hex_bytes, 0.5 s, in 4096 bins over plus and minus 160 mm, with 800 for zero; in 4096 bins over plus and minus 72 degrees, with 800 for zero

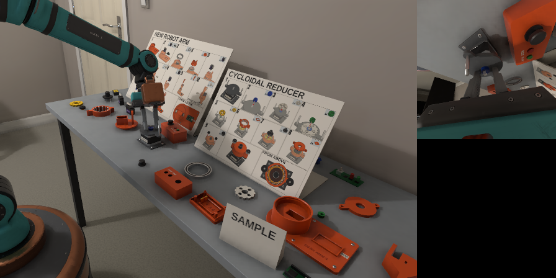R -180 441 947, 18 87 -47, 94 0 35, 27. Camera 508, 2 45 89, 100 -5 0

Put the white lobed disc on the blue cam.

4529B47AA6DB8435EC535
